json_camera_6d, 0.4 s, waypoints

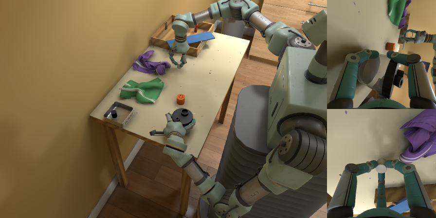R 89 -255 1437, 1 66 75, -45 -66 60, 21, tips 0 -19 146, 16 9 146, -16 9 146. L 48 54 1176, 2 -40 92, -49 -80 -34, 69, tips 0 22 145, 17 -5 143, -77 -40 141. Base. Camera 961, -1 -66 -75
{"right": {"position": [0.089, -0.255, 1.437], "rotation": [-0.892, 0.345, -0.291, -0.451, -0.663, 0.597], "gripper": 0.021, "thumb": [0.000, -0.019, 0.146], "index": [0.016, 0.009, 0.146], "middle": [-0.016, 0.009, 0.146]}, "left": {"position": [0.048, 0.054, 1.176], "rotation": [-0.869, 0.447, 0.215, -0.495, -0.802, -0.335], "gripper": 0.069, "thumb": [0.000, 0.022, 0.145], "index": [0.017, -0.005, 0.143], "middle": [-0.077, -0.040, 0.141]}, "base": [0.000, 0.000, 0.000]}

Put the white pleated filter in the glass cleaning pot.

{"right": {"position": [0.088, -0.287, 1.341], "rotation": [-0.892, 0.346, -0.290, -0.451, -0.663, 0.598], "gripper": 0.006, "thumb": [0.000, -0.011, 0.142], "index": [0.003, 0.002, 0.139], "middle": [-0.003, 0.003, 0.139]}, "left": {"position": [0.049, 0.056, 1.179], "rotation": [-0.864, 0.452, 0.221, -0.502, -0.797, -0.334], "gripper": 0.054, "thumb": [-0.002, 0.005, 0.136], "index": [0.001, -0.015, 0.139], "middle": [-0.038, -0.016, 0.149]}, "base": [0.000, 0.000, 0.000]}
